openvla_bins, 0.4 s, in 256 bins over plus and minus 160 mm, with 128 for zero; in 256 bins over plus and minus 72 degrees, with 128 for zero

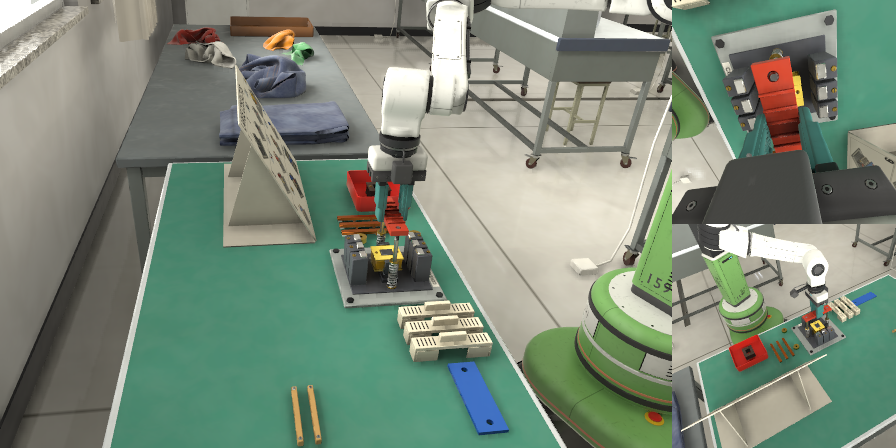R 101 -21 1061, -5 87 49, -99 3 -16, 32. Base. Camera 639, 4 -87 -49

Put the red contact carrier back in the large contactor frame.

127 135 132 128 128 128 0 128 128 128
